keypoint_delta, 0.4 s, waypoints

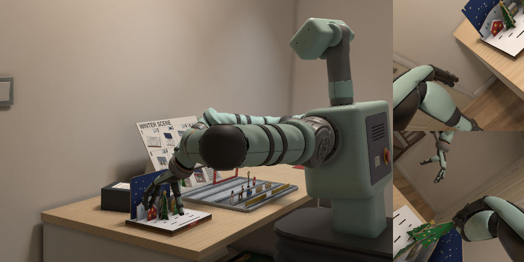R -33 325 1736, -32 90 -30, -45 -43 -78, 0, tips 18 53 96, 19 63 106, 4 61 105. L -67 384 1392, 0 100 0, 86 -1 -51, 81, tips 13 10 103, 18 -89 104, 3 -90 105. Base. Camera 508, 0 13 99, 100 -4 0

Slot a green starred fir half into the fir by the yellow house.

R490507486501500500502500499t500501499i499499500m500500500 L500500500 B500500500
